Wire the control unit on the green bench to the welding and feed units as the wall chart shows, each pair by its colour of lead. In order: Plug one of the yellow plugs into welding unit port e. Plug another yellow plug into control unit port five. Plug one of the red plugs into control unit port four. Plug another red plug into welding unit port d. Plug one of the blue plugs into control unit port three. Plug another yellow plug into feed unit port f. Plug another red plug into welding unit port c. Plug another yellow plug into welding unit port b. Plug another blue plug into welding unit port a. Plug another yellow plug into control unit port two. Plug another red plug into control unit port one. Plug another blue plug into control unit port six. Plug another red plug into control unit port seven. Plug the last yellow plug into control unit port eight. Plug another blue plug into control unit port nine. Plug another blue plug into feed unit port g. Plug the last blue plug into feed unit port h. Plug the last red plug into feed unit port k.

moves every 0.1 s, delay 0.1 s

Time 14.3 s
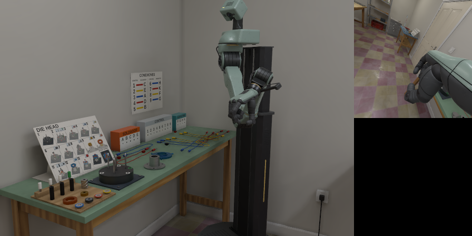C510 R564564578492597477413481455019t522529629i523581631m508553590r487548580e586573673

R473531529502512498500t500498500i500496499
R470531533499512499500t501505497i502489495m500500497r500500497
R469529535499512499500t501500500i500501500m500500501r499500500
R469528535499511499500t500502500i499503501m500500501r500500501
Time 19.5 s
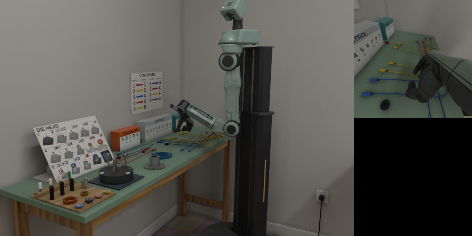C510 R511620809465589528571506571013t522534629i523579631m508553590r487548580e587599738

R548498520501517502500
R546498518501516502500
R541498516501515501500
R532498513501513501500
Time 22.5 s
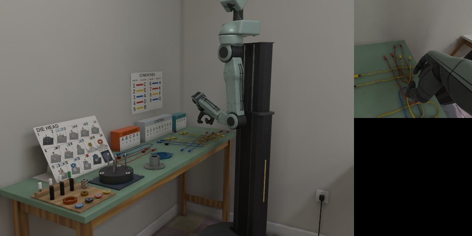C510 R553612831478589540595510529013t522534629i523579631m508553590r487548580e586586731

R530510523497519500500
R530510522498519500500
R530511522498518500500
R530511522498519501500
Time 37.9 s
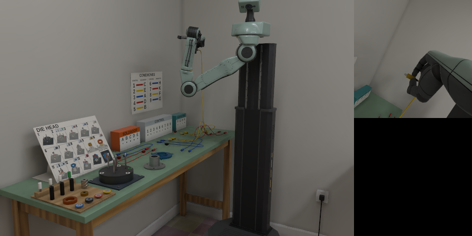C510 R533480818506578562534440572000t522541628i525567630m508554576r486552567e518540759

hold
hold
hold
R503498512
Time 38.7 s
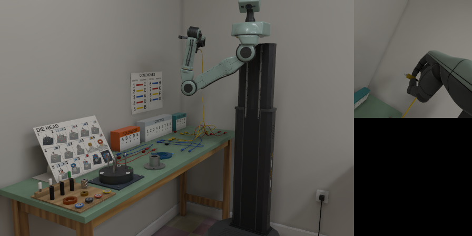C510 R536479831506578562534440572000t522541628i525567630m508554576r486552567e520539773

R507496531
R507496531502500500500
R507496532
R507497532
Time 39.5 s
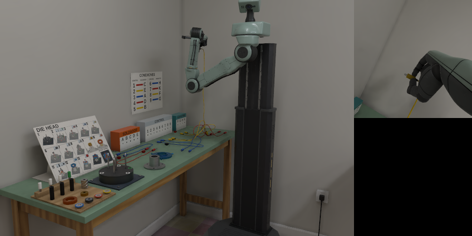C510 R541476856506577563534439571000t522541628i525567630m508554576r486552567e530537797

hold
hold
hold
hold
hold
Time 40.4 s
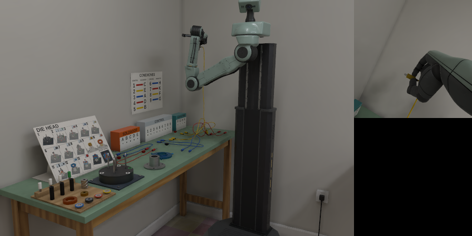C510 R541470856506577564534438571000t522541628i525567630m508554576r486552567e526530799

R498467495
R498467495501500499500
R497468495
R497471495501500500500
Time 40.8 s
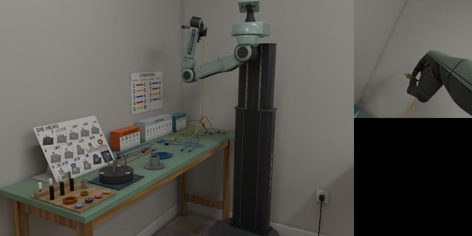C510 R539456853507576565533437570000t522541628i525567630m508554576r486552567e519515799

R499476496
R499482498
R500490499
hold
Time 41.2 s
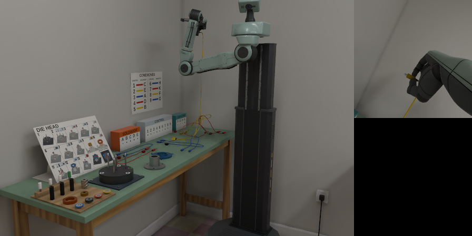C510 R539447852507576565534437570000t522541628i525567630m508554576r486552567e517507799

hold
hold
hold
hold
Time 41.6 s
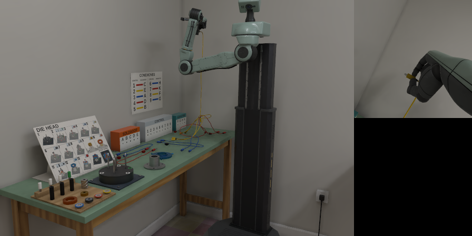C510 R539446852506576565534437570000t522541628i525567630m508554576r486552567e517508799

hold
hold
hold
hold
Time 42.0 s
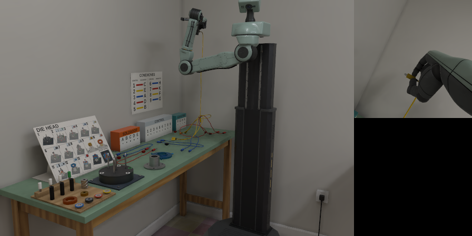C510 R539446852506575565534437570000t522541628i525567630m508554576r486552567e517508799

hold
hold
hold
hold
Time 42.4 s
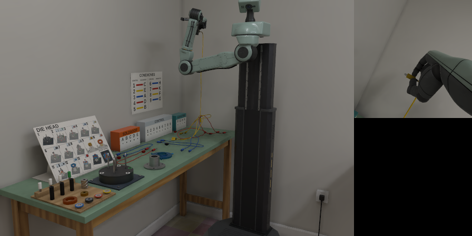C510 R539446852506575565534437570000t522541628i525567630m508554576r486552567e517508799

hold
R506499510501500499500
R512499521503500499500
R518499530503500499500
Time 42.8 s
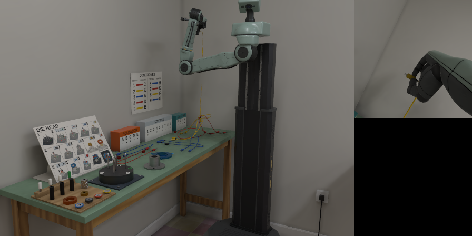C510 R540446855507575566533435569000t522541628i525567630m508554576r486552567e520509803

R521498534502500500500
R521498534502500500500t500507497i502491495
R520498533
R520498532502500500500
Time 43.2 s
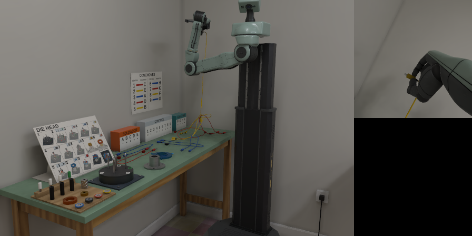C510 R549446870508572568533433567000t522541628i525567630m508554576r486552567e532510818

R520498533
R520498533
R519498532
R517498528500500500500
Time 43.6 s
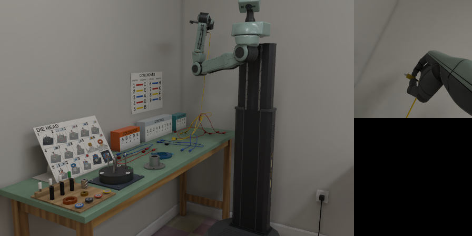C510 R557445885508572569533433566000t522541628i525567630m508554576r486552567e545510829

R514498523499500501500
R510498517498499501500
R508498512
R505498506
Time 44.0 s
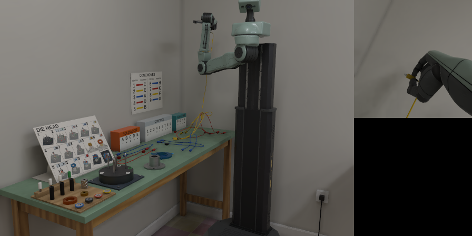C510 R563444894507574567533435568000t522541628i525567630m508554576r486552567e553508835

hold
hold
hold
hold
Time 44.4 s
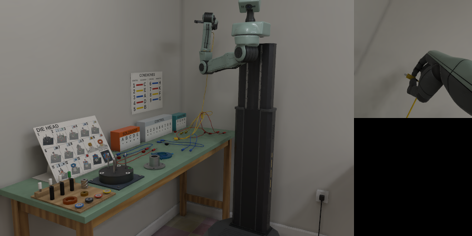C510 R564444895507573568533434568000t522541628i525567630m508554576r486552567e553508836

hold
R487514491
R473529482
R466534478
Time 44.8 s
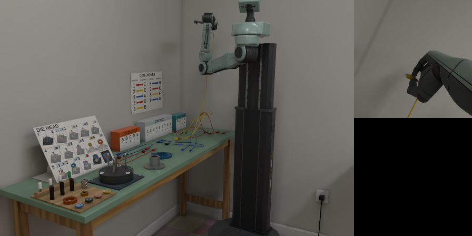C510 R560448893507573568533434568000t522541628i525567630m508554576r486552567e548515831

R466527478
R475493482
R484455486
R488438488
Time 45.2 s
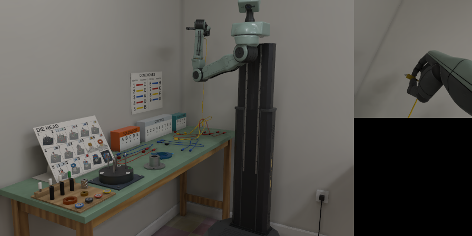C510 R547451884507573568533434567000t522541628i525567630m508554576r486552567e537512822

R492461487
R499512486
R504551488
R507560490
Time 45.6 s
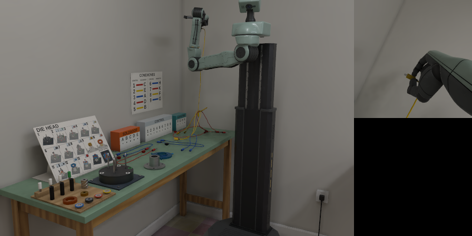C510 R545444878507573568533434568000t522541628i525567630m508554576r486552567e534512819

R501521497
R493470504t501508498
R488442507
R486441507
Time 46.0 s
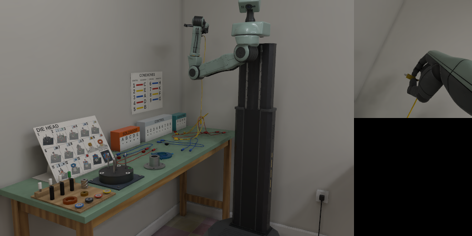C510 R544445878507573568533434568000t522541628i525567630m508554576r486552567e532506819

R495481502
R507531495
R514559492
R515559492
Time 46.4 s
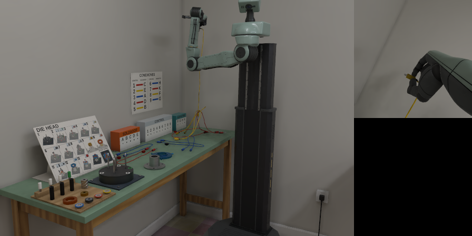C510 R543445878507573568533434568000t522541628i525567630m508554576r486552567e533513818

R506520497
R495470504
R488443507t502507497i501492495
R486438507t502505498i501493496m500500499
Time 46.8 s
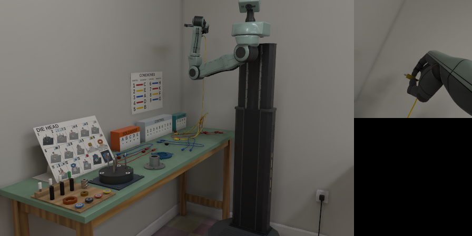C510 R544445878507573568533434568000t522541628i525567630m508554576r486552567e532506819

R491459504t501506498
R501502499t501507497i502492495
R507526496t501508497
R505518498
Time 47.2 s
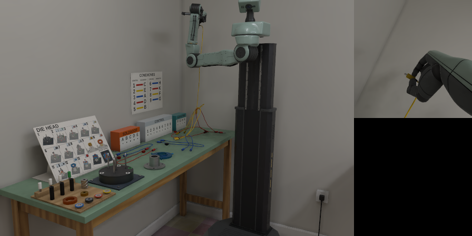C510 R542436879507574567533435568000t523541628i525567630m508554575r486552567e531502819

R501505500
hold
hold
hold
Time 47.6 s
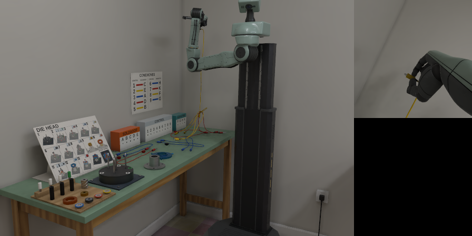C510 R543439879507573568533434568000t523541628i525567630m508554575r486552567e531503819

R498510495
R495522492
R493527490
R493528488
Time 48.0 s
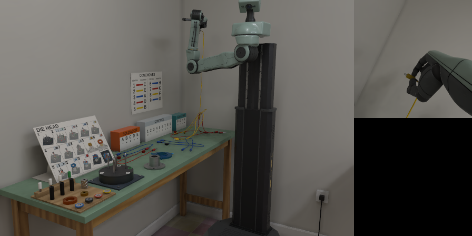C510 R541445877507573568533434568000t523541628i525567630m508554575r486552567e530511816

R494529488
R495528489
R494528489
R493529489
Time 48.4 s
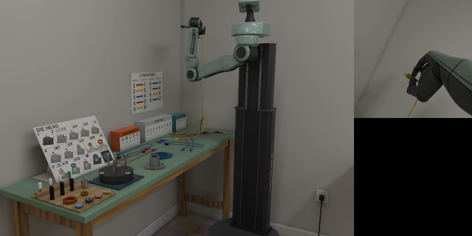C510 R538458871507573568533434568000t523541628i525567630m508554575r486552567e530524809

R494529489
R494528489
R494527490
R495525490
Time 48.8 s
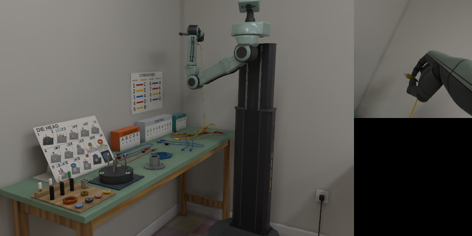C510 R535471867507573568533434568000t523541628i525567630m508554575r486552567e532537801

R496520492
R497515494
R498508497
hold
